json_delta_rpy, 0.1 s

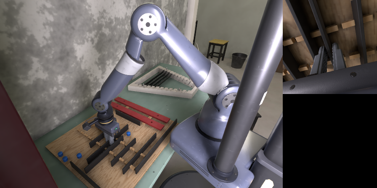R 353 355 35, 0 0 -100, 96 29 0, 14. Base. Camera -171 535 615, 70 -49 -53, -59 -81 -3

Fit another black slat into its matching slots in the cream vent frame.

{"arm": {"grip": 0.00}}
